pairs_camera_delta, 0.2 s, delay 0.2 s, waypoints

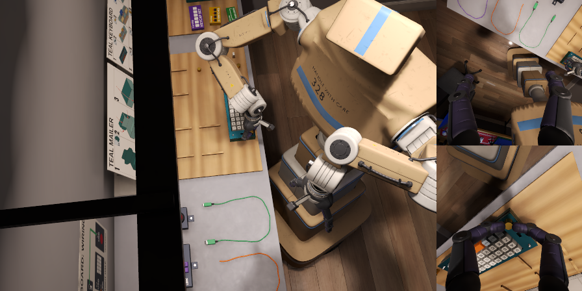R 129 -50 1767, 4 41 91, -57 76 -32, 10, tips 0 -14 130, 0 12 131. L 241 157 1197, 4 42 91, -56 -75 36, 126, tips 0 75 146, 0 -74 147. Base. Camera 1633, -3 -42 -91

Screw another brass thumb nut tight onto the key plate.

R: position x=+1 y=+0 z=+1 rotation rx=+0.2 ry=+1.5 rz=+3.2 grip=-10 thumb thumb_x=+0 thumb_y=+14 thumb_z=-8 index index_x=+0 index_y=-20 index_z=-14 | L: position x=+0 y=+0 z=+0 | base forward=+0 left=+0 turn_left=+0.0
